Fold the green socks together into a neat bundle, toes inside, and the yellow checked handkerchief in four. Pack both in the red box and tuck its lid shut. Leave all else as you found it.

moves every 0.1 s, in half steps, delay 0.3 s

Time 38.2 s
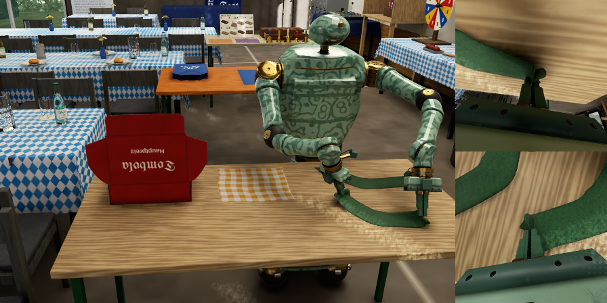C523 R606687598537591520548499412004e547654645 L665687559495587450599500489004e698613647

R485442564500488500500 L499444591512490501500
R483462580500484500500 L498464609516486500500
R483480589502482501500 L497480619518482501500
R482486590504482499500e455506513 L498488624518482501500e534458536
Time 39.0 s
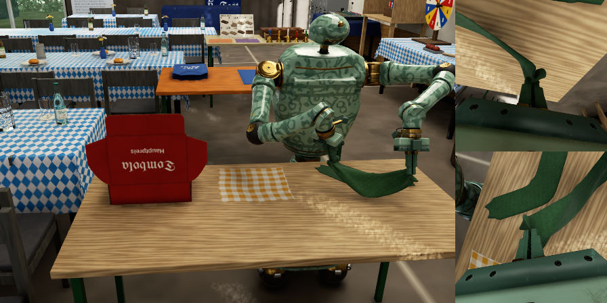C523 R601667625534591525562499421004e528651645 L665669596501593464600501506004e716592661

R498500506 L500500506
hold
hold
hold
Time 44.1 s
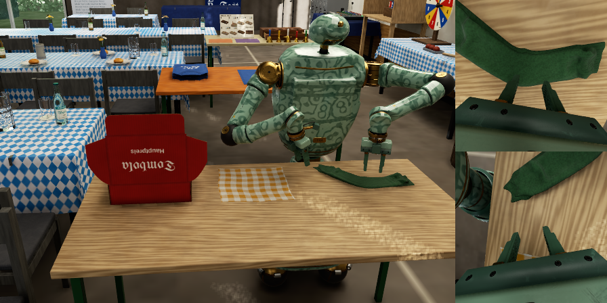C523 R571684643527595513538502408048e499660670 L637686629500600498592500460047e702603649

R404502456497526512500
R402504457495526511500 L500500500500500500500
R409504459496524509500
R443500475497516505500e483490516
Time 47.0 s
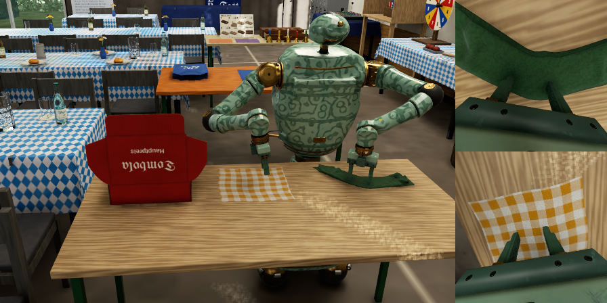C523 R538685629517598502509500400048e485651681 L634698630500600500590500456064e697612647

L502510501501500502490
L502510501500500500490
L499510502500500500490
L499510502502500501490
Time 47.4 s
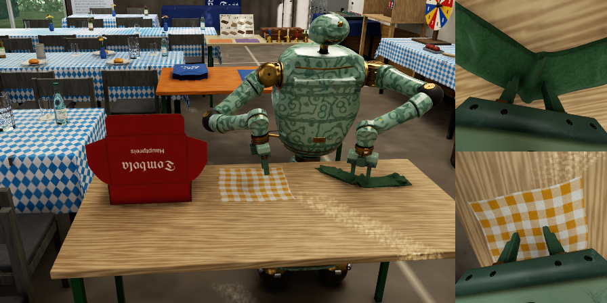C523 R538685629517598502509500400048e484651681 L634698630500600500590501457046e697612647

L501510502502500501490
L501510502500500500490
L501510502500500500490
L501510502500500500491
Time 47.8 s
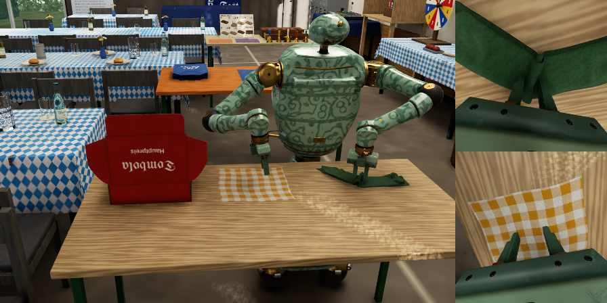C523 R538685629517598502509500400048e484651681 L633698630500600500590500457027e697612647

L501510502502500501491
L501510502502500501495
L501510502500500500495
hold
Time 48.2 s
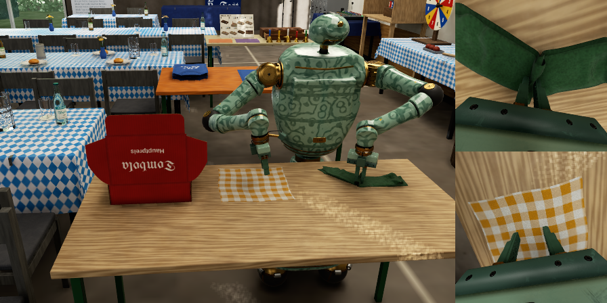C523 R538685629517598502509500400048e484651681 L633698630500600500590500457010e697612647

hold
hold
hold
hold
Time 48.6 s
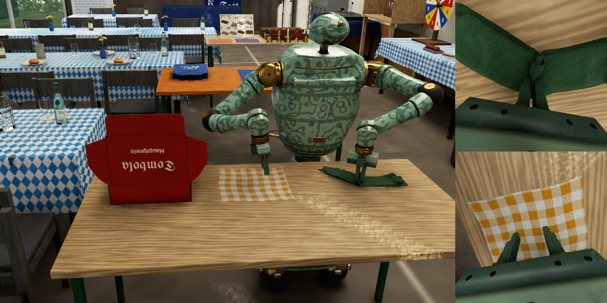C523 R538685629517598502509500400048e484651681 L633698630499600499590500457007e697612647

R500496500e494486500 L501506502
R500484500e480452497 L501496502e497490503
R501468498498500499500e473420493 L501478502e497476510
R500454500e477408494 L501458502e498464514
R499444502e483410495 L499444502e500454515
R499444502e490422497 L500446500e500454515
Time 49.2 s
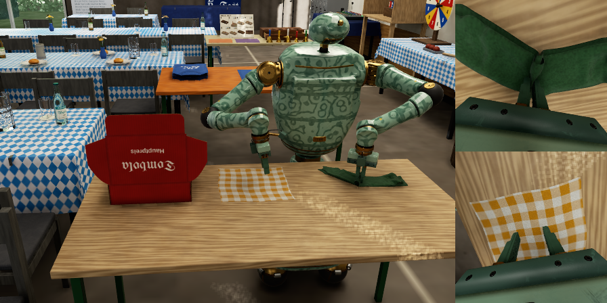C523 R539682628517598501509500400048e481642680 L634696630500600500590500457006e697609648

R500452500e496436499 L500454500e498458514
R500456500e498442501 L500454500e498458514
R500458500e499446502 L499456502e497460512
R499458502e499448502 L499458502e497462512
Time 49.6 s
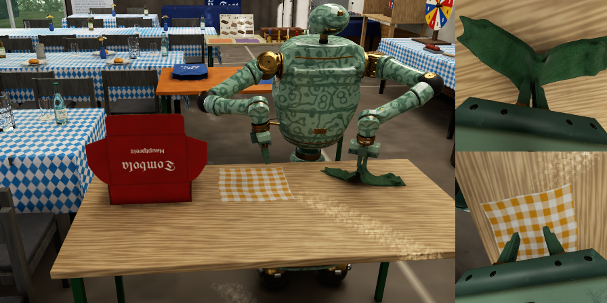C523 R538671629518598501509500400048e479625679 L634685630500600500590500457006e697600651

R502460501e500448500 L500460500e497464512
R500460500e500448500 L502460501e497464512
R500460500e502448501 L501462502e499466512
R501464502e501450502 L499464502e497468512
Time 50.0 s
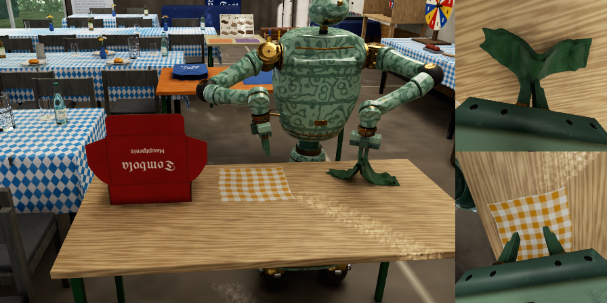C523 R538661629518598501508500400048e479614679 L634675630500600500590500457006e696592653

R502474501e502456501 L500474500e496476509
R500488500e501472498 Le498492508
hold
hold
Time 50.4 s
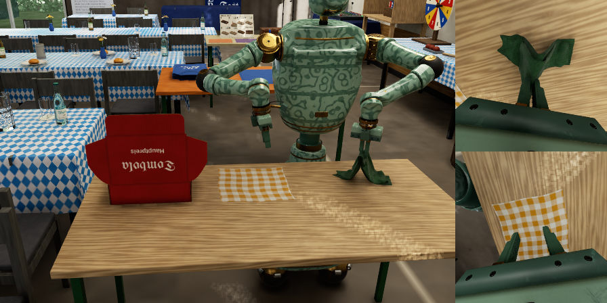C523 R539655629518598501508500400048e479604680 L634669630500600500590500457006e696585655

hold
hold
L508470500487486503500
L519442499474470505500
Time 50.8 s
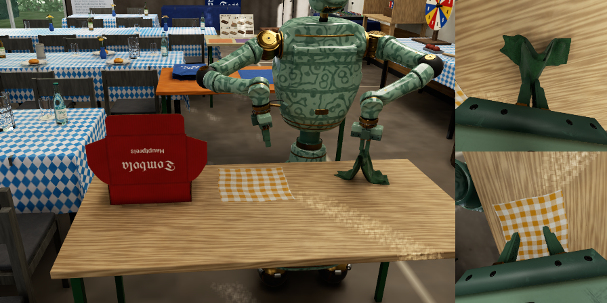C523 R538655628518598501508500400048e479602680 L634669630500600500590500457006e696585656

L525428500467462506500
L527430501465462505500
L535436499465462505500
L548446498468462504500
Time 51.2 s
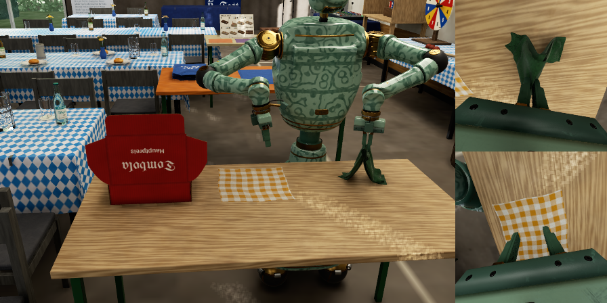C523 R538654629518598501508500400048e479602680 L637660630498599485596498473006e703579659

L566464499470464504500
L573480499474470504500
L549490501483482502500
L515500500
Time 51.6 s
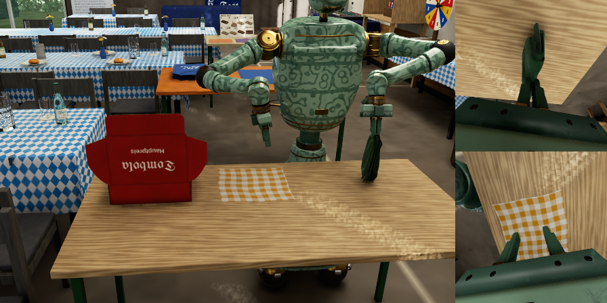C523 R538655629518598501508500400048e479602680 L647649630501592461600499500006e713573666

L472520497500500500500
L439540494504504499500
L425552495509508498500
L423556494511512497500
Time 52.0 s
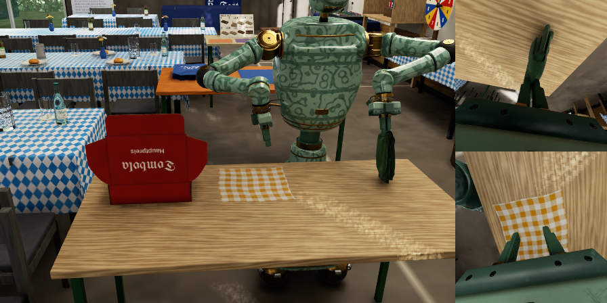C523 R538654629518598501508500400048e479602680 L651649629503589455600500507006e716574668

L423558494513516497500
L423560494515516498500
L427562495515518498500
L429562496517522498500
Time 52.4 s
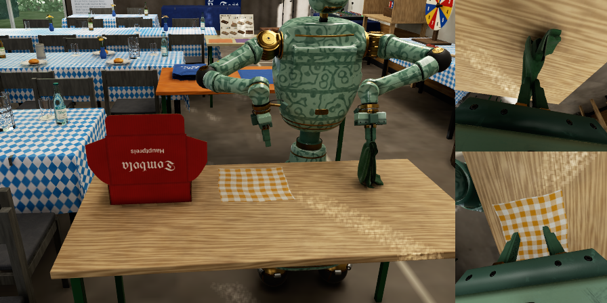C523 R538654629518598501508500400048e479602680 L635661628502592462600498499006e700582658

L433562497519524499500
L437562496521526497500
L441564497523528498500
L441562495523528498500
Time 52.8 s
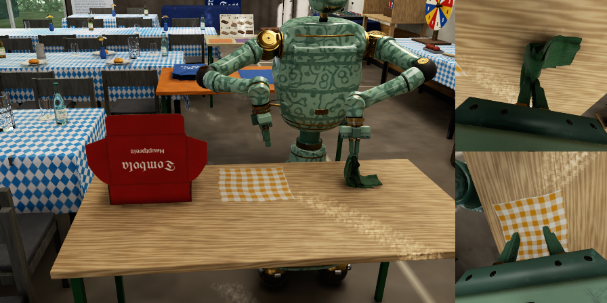C523 R538654629518598501508500400048e479602680 L620674627499596474599496485006e685591653

L445558496521526497500
L451552497519524497500
L459548498517520498500
L468540498513518497500
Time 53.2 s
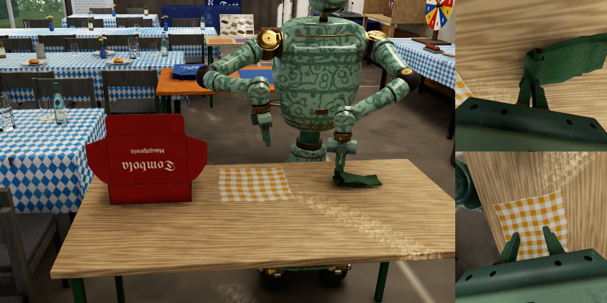C523 R538654629518598501508500400048e479602680 L608688626499600490594498466006e670601652

L482522499506510500500
L494506500502504501500
L500500500
hold
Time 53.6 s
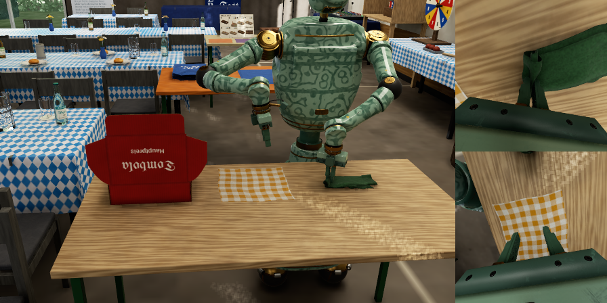C523 R538655628518598501508500400048e479602680 L601696625500600500589500454006e658608655

hold
hold
hold
hold
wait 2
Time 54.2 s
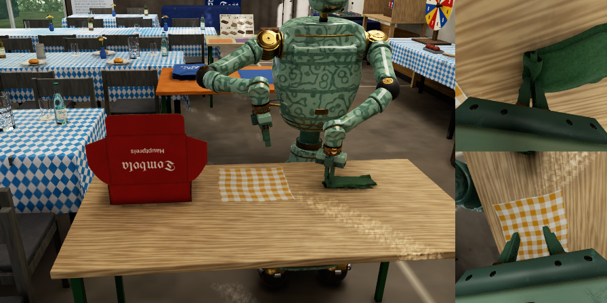C523 R538654629518598501508500400048e479602680 L601696625500600500589500454006e658608655

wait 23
R500500500500500500492 L492500500500500500526
L486502498
L482502499
L484496500
R501498502 L488466499e497474489
R508502502 L496436501499504502500
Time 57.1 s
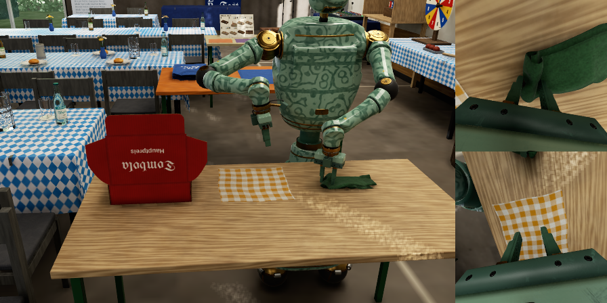C523 R538655628518598501508500400040e479602680 L598696625500600501589500454032e656609656

R542520505499502502500 L527430507497518503500
R582538511 L560444514497536505500
R604548513 L592468518496550507500
R606550514500502500500 L607486524496558509500
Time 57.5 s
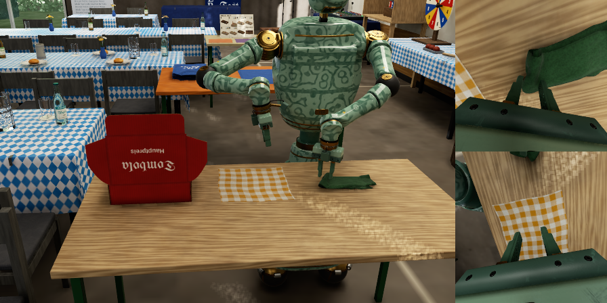C523 R544658629517598501508500400040e480604678 L600685626499600499585501447032e660601652

R604550513500504500500 L613496528496562509500
R604550515 L613498528496562509500
R604550515500502500500 L613498528496562509500
R604550513500502500500 L613496528496562509500
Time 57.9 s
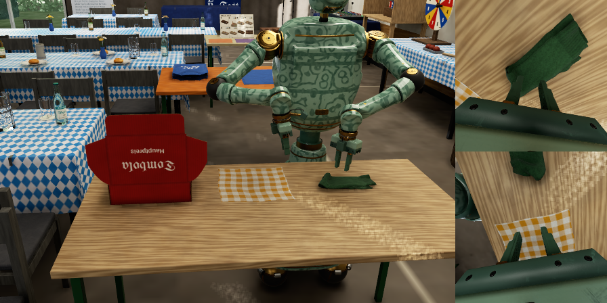C523 R566668632517599501506500400040e493615670 L622682630491600497556502417032e686598655

R602548512500502500500e589548484 L613496528496562509500
R596546513500502500500 L603496525496556507500
R560528510 L564498517497536505500
R522510504498502499500 L525500509
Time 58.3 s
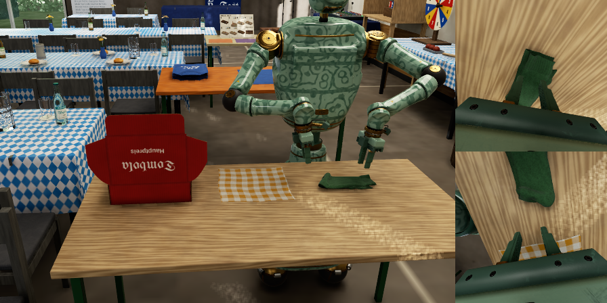C523 R587679634517599501505501400040e511625665 L645681636484599499515501401032e710597667

hold
L498498499501500498500
hold
hold
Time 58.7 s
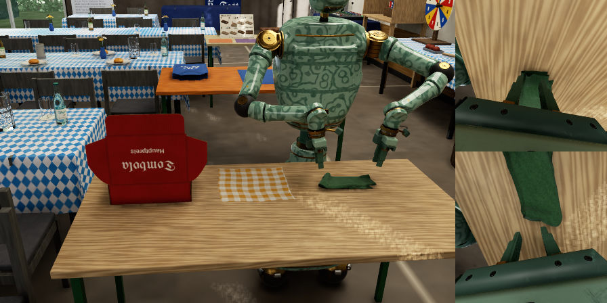C523 R592681635517599501503500400040e518628664 L651681637482598500504500400032e717596673

B500496500
B500489500
B500480500
B500472501
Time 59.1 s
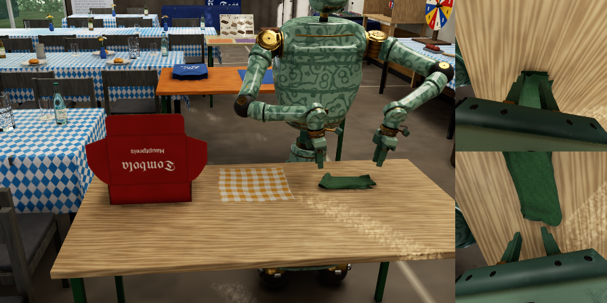C523 R592681635517599501503500400040e517628664 L651681637482598500504500400032e716596673

B500464501
B500457501
B499452501
B499447501
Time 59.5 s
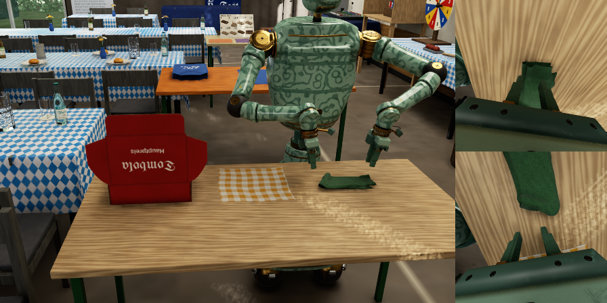C523 R581681634517599501504500400040e507628663 L640681636482598500504500400032e705596672

B500442501
B500439501
L498500499 B500437501
B500438501
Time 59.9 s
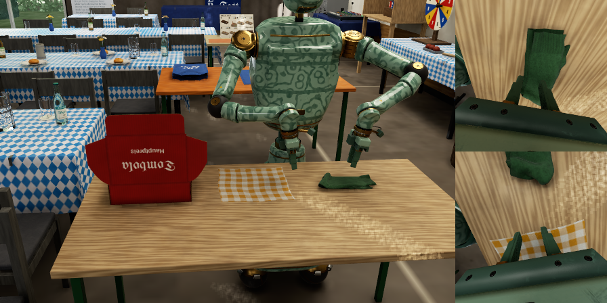C523 R560681632517599501504500400040e485628661 L618681635482598500504500400032e684596671

B500438501
B499440501
B499442501
B500446501
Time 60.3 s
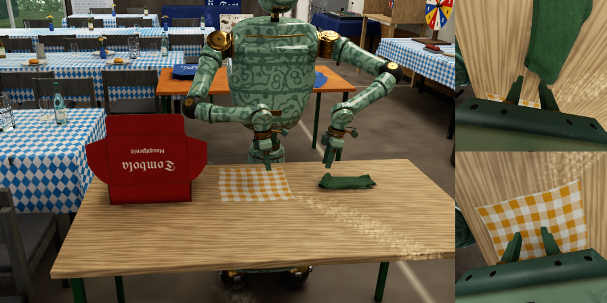C523 R534681630517599501504500400040e459628659 L592681633483598500505500400032e658596669

B500452501
R502500501 B500458501
B500464501
B500472501
